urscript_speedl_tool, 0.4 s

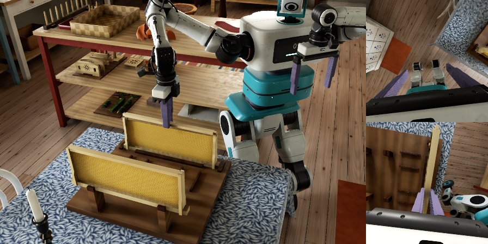R -76 729 1095, -1 100 2, 36 -1 93, 17. L 437 625 1144, 0 100 0, -95 0 -31, 128. Base. Camera 909, -2 55 83, 100 3 0

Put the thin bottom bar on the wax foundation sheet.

speedl(in_tool([-0.003, 0.000, 0.016, 0.02, -0.02, 0.00]), a=5) # right
rq_move(255) # right
speedl(in_tool([0.000, 0.000, 0.000, 0.00, 0.00, 0.00]), a=5) # left
rq_move(0) # left
set_base([0.000, 0.000, 0.000])
